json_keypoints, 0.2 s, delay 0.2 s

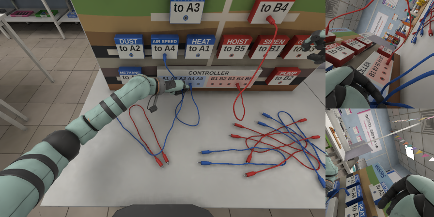R 462 -310 331, 52 44 -74, 15 80 58, 7, tips 14 25 91, 15 53 92, 5 36 62. L 594 -89 68, 36 -46 -81, -10 84 -53, 0, tips 13 -31 91, 16 -45 92, 6 -38 53. Base. Head 0 41. Camera 184 -2 505, 59 0 -80, 0 -100 0
{"right": {"points": [400.5, -362.7, 419.2, 460.3, -320.8, 323.0, 464.4, -299.2, 338.8], "thumb": [14.3, 25.0, 90.6], "index": [14.7, 53.1, 91.7], "middle": [5.4, 36.3, 62.3]}, "left": {"points": [550.2, -33.2, 165.0, 592.7, -80.3, 62.7, 594.7, -97.2, 73.2], "thumb": [13.4, -31.5, 90.5], "index": [15.7, -44.8, 91.9], "middle": [5.7, -38.2, 52.5]}, "base": [0.0, 0.0, 0.000], "head": [-0.001, 0.721]}

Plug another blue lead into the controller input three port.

{"right": {"points": [400.4, -362.8, 419.2, 460.2, -320.9, 323.0, 464.3, -299.3, 338.7], "thumb": [14.1, 25.0, 90.9], "index": [14.6, 52.9, 91.6], "middle": [5.4, 36.3, 62.6]}, "left": {"points": [561.0, -35.2, 166.6, 603.4, -82.3, 64.2, 605.5, -99.2, 74.8], "thumb": [15.6, -38.4, 87.5], "index": [16.6, -39.5, 89.4], "middle": [5.7, -38.4, 52.6]}, "base": [-0.1, 0.1, 0.000], "head": [0.002, 0.721]}
